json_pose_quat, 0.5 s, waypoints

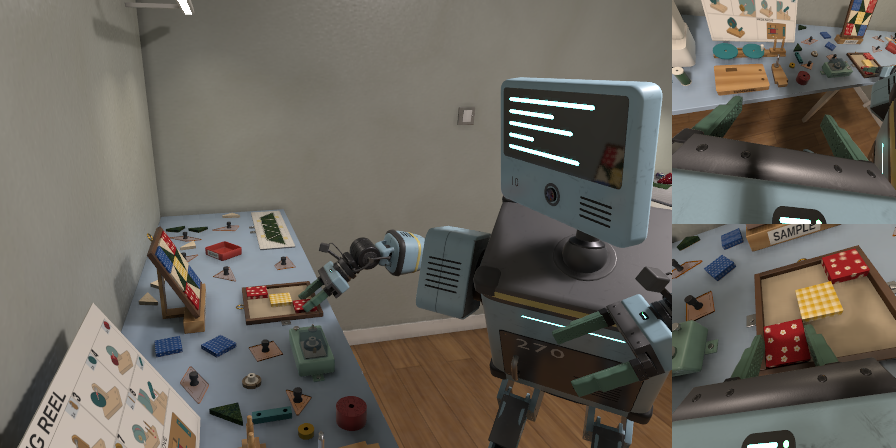R 106 -647 29, 57 -56 -60, -70 -71 -1, 56. L 391 18 249, 27 -80 -54, -94 -34 3, 110. Base. Camera 1061 41 637, -81 -50 -31, -53 85 0
{"right": {"position": [0.106, -0.647, 0.029], "rotation": [0.166, 0.828, -0.340, 0.415], "gripper": 0.056}, "left": {"position": [0.391, 0.018, 0.249], "rotation": [0.285, 0.723, -0.498, 0.385], "gripper": 0.110}, "base": [0.000, 0.000, 0.000]}

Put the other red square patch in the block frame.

{"right": {"position": [0.106, -0.643, 0.028], "rotation": [0.163, 0.827, -0.338, 0.418], "gripper": 0.051}}
